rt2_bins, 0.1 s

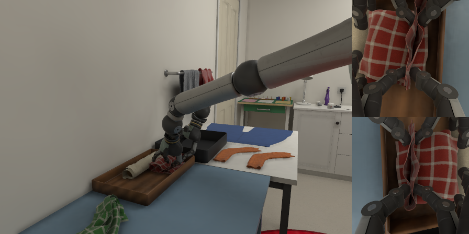R 735 -108 57, 24 46 -86, 96 0 27, 0, tips 0 -9 146, 23 78 145, 0 8 148, -23 78 145. L 742 -17 54, 25 -45 -86, -96 0 -28, 0, tips 0 7 146, 23 -78 145, 0 -10 148, -23 -78 145. Camera 283 869 448, 43 -88 -19, -90 -44 0

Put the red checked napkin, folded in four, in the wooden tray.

0 127 129 129 128 128 128 246 128 119 130 128 133 125 128 139 130 128 134 124 128 128 130 128 130 128 244 128 137 130 128 126 126 128 118 130 128 123 125
